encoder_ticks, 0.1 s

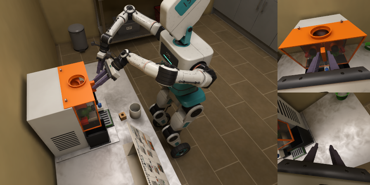R joints 116 63 -123 107 87 -61 -97, 522 -326 219, 34 5 -94, -58 -77 -25, 50. L joints 119 8 -109 94 61 -69 -86, 615 -27 388, 82 -4 -57, -5 -100 0, 32. Torso joints 357. Base. Camera 684 778 1190, -27 -60 -75, -92 40 0
3373,2766,648,3264,3036,1351,941,50,3401,2137,806,3121,2737,1259,1075,32,357,0,0,2048

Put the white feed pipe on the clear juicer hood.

3373,2766,649,3265,3036,1351,941,50,3427,2148,826,3164,2757,1229,1086,32,357,0,0,2048
